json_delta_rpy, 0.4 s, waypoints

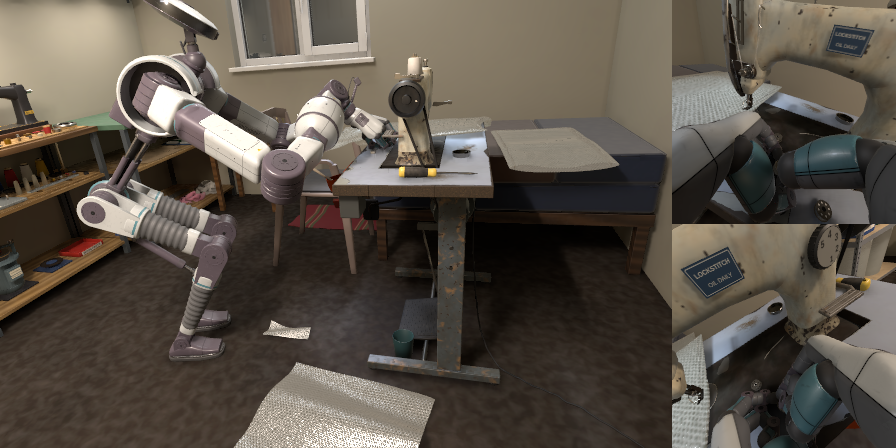R 818 -69 786, 50 53 -68, 43 -84 -33, 0, tips 30 55 100, 26 59 154, 8 55 93. L 820 -60 761, 17 -64 -75, -97 -26 0, 8, tips 25 -38 133, 27 -76 135, 9 -56 79. Base. Camera 522 -1602 1132, 6 92 -39, 99 -10 -8

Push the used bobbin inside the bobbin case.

{"right": {"position": {"x": 0.5, "y": -0.1, "z": -0.5}, "thumb": {"thumb_x": 0.4, "thumb_y": -0.2, "thumb_z": 0.1}, "index": {"index_x": -0.9, "index_y": 2.6, "index_z": 0.8}, "middle": {"middle_x": 0.0, "middle_y": 0.0, "middle_z": -0.1}}, "left": {"position": {"x": 0.0, "y": 0.6, "z": -0.1}, "rotation": {"roll": 0.2, "pitch": -0.6, "yaw": 0.4}, "grip": 0.00, "thumb": {"thumb_x": 0.6, "thumb_y": -3.0, "thumb_z": -0.8}, "index": {"index_x": 0.8, "index_y": 5.5, "index_z": -2.0}, "middle": {"middle_x": 0.0, "middle_y": 0.0, "middle_z": 0.1}}, "base": {"forward": -0.2, "left": 0.0, "turn_left": 0.0}}
